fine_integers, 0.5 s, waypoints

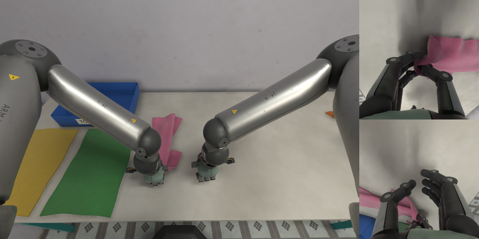R 388 -98 60, 18 2 -98, -97 -15 -18, 11, tips 0 -15 144, 23 12 147, 0 14 147, -23 12 147. L 379 95 41, 21 1 -98, 98 0 21, 0, tips 0 3 142, 23 1 142, 0 -14 148, -23 0 143. Base. Head 0 48. Camera 134 0 664, 67 0 -74, 0 -100 0
38767,-9780,6014,-22820,19515,-1897,1139,0,-1545,14408,2303,1212,14670,0,1364,14721,-2303,1195,14669,37905,9492,4054,21063,21136,2327,12,0,334,14233,2303,67,14243,0,-1448,14806,-2303,-46,14336,0,0,0,-16,8370

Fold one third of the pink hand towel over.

39718,-10197,8496,-24235,18404,-1296,2180,0,-2000,14462,2303,1771,14651,0,1776,14606,-2303,1761,14647,37232,11954,4459,21251,21424,1903,0,0,-1443,13128,2303,459,14046,0,551,14006,-2303,436,14108,-3,16,2,-16,8375
